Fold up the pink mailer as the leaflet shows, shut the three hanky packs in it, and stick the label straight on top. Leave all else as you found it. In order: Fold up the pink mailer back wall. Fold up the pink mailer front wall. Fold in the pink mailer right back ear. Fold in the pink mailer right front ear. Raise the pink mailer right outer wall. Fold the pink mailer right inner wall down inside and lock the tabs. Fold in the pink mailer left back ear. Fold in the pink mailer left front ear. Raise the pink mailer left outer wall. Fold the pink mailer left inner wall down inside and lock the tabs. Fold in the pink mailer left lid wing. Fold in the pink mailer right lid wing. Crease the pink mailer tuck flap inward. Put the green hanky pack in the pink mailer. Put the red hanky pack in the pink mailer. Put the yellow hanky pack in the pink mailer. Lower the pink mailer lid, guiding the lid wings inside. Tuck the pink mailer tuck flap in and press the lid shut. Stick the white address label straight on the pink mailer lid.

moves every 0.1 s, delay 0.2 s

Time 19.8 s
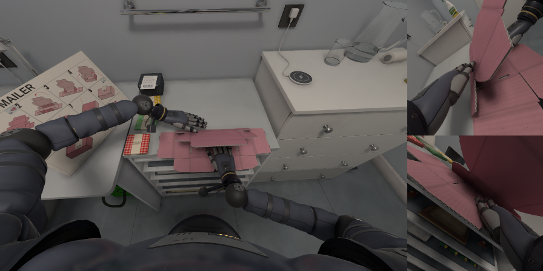C555 R515654320494591541488459590032t556603575i528644594m505655599r483647595l460623584e597615251 L477636348510599494403508479029t554395574i527356597m504347602r482355598l460379588e391575297

Rt500497504i500493509m502482517r501487513l500497503 L499500499t504502501
Rm502482517r501487513
Rt499498504i499493509m502481517r501486513 Lt506503501
Rr501486514 L499500500499502502500t504502501
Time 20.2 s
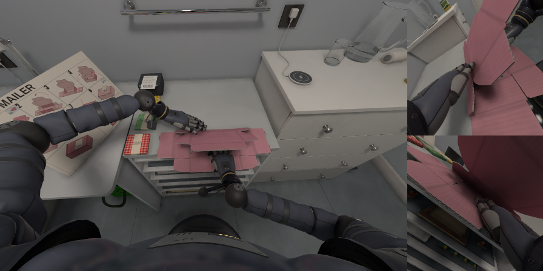C555 R515654320494591541488458590032t556603575i527644595m505655600r483646596l460623585e597616251 L476635346504600491402502480029t554395574i527356597m504347602r482355598l460379588e391572299

Ri499492509m502481517 L498495494496503506500t505503501
Rt500498503m502481517 L498496489494504509500t505503501
L499511492
Rl501498502 L500524495
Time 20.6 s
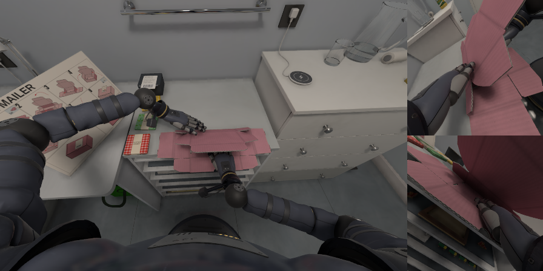C555 R514654320494591541488458590031t555603576i527644596m504654601r482645597l460622586e597616251 L475633342495599485402493483031t555396575i524355595m504347602r482355598l460379588e392570300

Rt500499502l501499502 L500528496i503503504
Ri500492509m503480518 L500525497499502503500t503502501i503504505
Lt500501502i503507509m500502503
Rt501498502i500491509m503480518l501499501 L502518498t499501502i503509511
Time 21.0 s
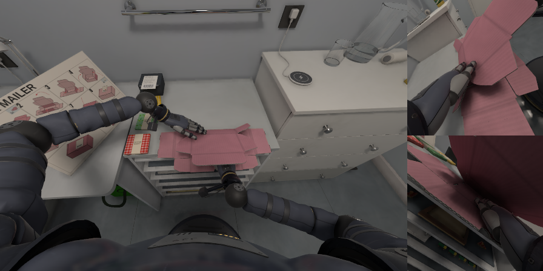C554 R515654321494591541488458590031t555604575i526644596m504654601r482645597l460623586e598616252 L475638342500599486402498483035t559397573i525350588m504344598r482355598l460379588e392573299

Rt502498502 L502517498i503510513m500504505
Rl501499501 Lt501502503i504510513m500505506
Rt501499501m503479518r502486513 Lt496500503i504512514m500505506
Li504513515
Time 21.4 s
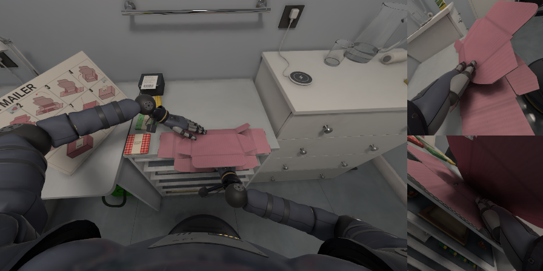C554 R515654321494591542488458590031t555603575i527644596m504654601r482645597l460623586e598616251 L475638342502599487402500482035t560397573i526350589m504344599r482355598l460379588e392574298

Rt501498501m503479519 Lt498501503i504512514m500505506
Rt501499501i500491510 Li504514516m500505506
Rm503478519r502486513 L500517497t498501502i504515516
Rt500499501i500490510r502485513 Li504516517m500505506
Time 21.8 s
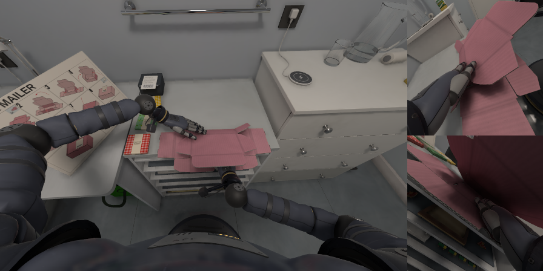C554 R515654321494591542488458590031t555603575i527644596m504654601r482645597l460623586e598616251 L476638342503599487402501482034t559397574i526352590m505345600r482355598l460379588e391574298

Rt501499501l501499501 Li504516517m500505505
Li504517517m500506506
Rt500500501r502485514 Lt497499502i504518518
Rm503478519 Lt496499502i504519518
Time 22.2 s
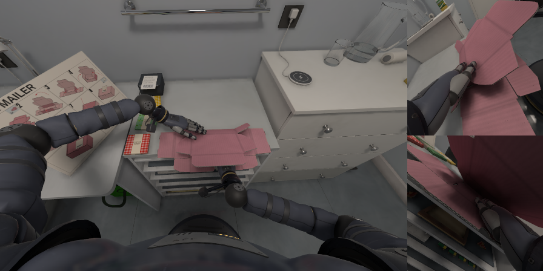C554 R515654321494591542488458590031t556603575i527644596m504654601r482645597l460622586e598616251 L476638342503599487402501482034t558398574i526353591m505346601r482355598l460379588e391574298

Rr502484514 Li504519519
Rt501499500m503477519r502485514 Lt495499501i504519519m499505505
Ri499490510 Li504520519l500501500
Rt500499501l501500500
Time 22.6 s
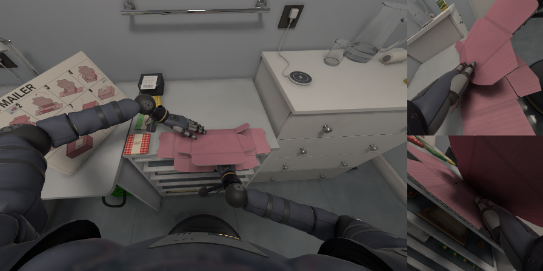C554 R515654321494591542488458590030t556604575i527644596m504654601r483645597l461622586e597616251 L476637342503599487402501482031t555396575i526353593m505347602r482355598l460379587e391574298

Rt500500501l500501500 Lt498500501i504521519m499505505
Rt502499500 Lt498499501i504521519l499496495
Rt500500501 Li504522520m499505505
Lt500501500
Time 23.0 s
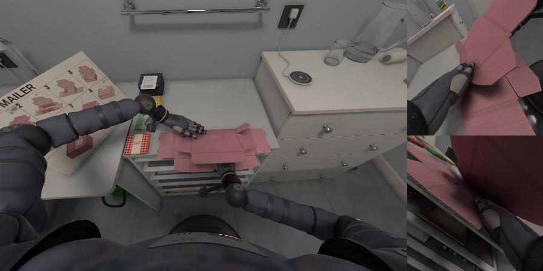C554 R515654321494591542488458590031t556603575i527644596m504654601r482645597l461623585e597616251 L476637342504599487402501482030t553396575i526354594m505348603r482355598l461381590e391574298

Rt499500501i499489510l499500499 Lt499500500i504522520
Rm503476519 Lt501501500i504523520m499504505
Rr501485514l499500500 Li504524521
Ri499489511 Lt502501500m499503504
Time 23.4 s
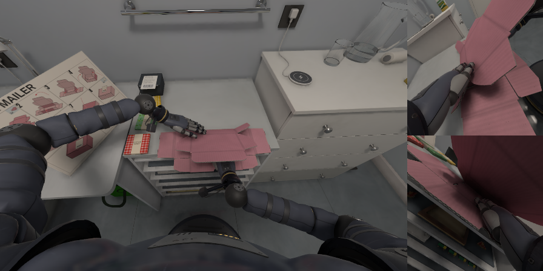C554 R515654321494591542488458590030t556604575i527644596m504654601r482645597l460623585e597616251 L476637342504599487402501482029t552395575i527354594m504348603r482355598l460379588e391574298

Ri499488511m503476520 Li504525522m499502503
Ri499488512 Lt502501500i504526522
Rr502485514 Lt503501500m499502502
Rt499500500l501500500
